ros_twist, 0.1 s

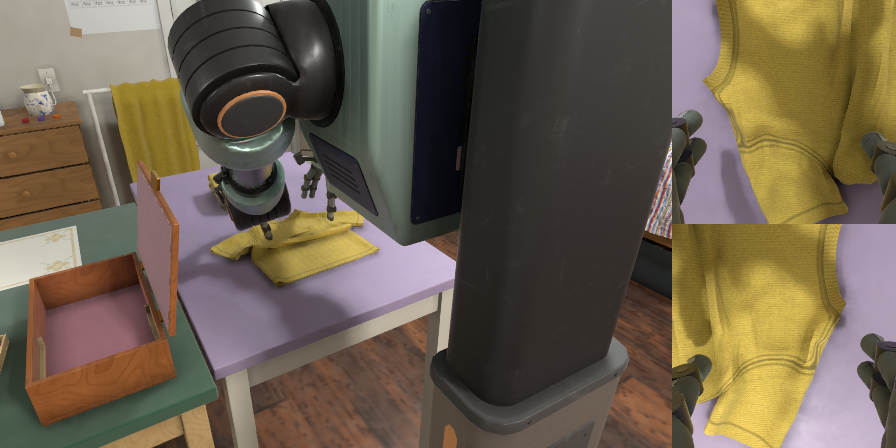R 634 -95 56, 5 18 -98, 100 0 5, 114, tips 0 -66 148, 12 66 149, -12 66 149. L 622 74 55, 5 -22 -97, -100 0 -5, 121, tips 0 69 147, 12 -69 148, -12 -69 148. Base. Camera -369 362 563, 79 -40 -46, -46 -89 -3

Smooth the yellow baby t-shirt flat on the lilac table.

right_twist: {linear: {x: -0.036, y: -0.006, z: 0.000}, angular: {x: 0.04, y: 0.01, z: 0.00}}
right_gripper: {position: 0.120}
right_thumb: {thumb_x: 0.000, thumb_y: -0.010, thumb_z: -0.021}
right_index: {index_x: 0.000, index_y: 0.007, index_z: -0.015}
right_middle: {middle_x: 0.000, middle_y: 0.013, middle_z: -0.015}
left_twist: {linear: {x: -0.034, y: 0.015, z: 0.000}, angular: {x: -0.04, y: -0.01, z: 0.00}}
left_gripper: {position: 0.115}
left_thumb: {thumb_x: 0.000, thumb_y: 0.016, thumb_z: -0.005}
left_index: {index_x: 0.000, index_y: -0.009, index_z: -0.004}
left_middle: {middle_x: 0.000, middle_y: -0.015, middle_z: -0.004}
cmd_vel: {linear: {x: 0.000, y: 0.000}, angular: {z: 0.00}}
